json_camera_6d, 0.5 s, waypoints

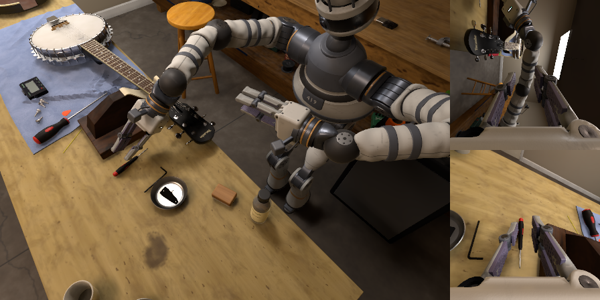R -274 0 726, -62 73 28, -74 -67 10, 26. L 55 -111 630, -78 -45 43, -14 -55 -83, 36. Camera 670, 0 -58 -81
{"right": {"position": [-0.274, 0.000, 0.726], "rotation": [-0.258, 0.146, -0.955, -0.738, -0.668, 0.097], "gripper": 0.026}, "left": {"position": [0.055, -0.111, 0.630], "rotation": [-0.607, 0.706, -0.364, -0.139, -0.545, -0.827], "gripper": 0.036}}

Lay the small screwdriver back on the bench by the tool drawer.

{"right": {"position": [-0.207, -0.113, 0.691], "rotation": [-0.331, 0.252, -0.909, -0.809, -0.572, 0.136], "gripper": 0.026}, "left": {"position": [0.055, -0.111, 0.630], "rotation": [-0.607, 0.706, -0.366, -0.137, -0.546, -0.827], "gripper": 0.036}}
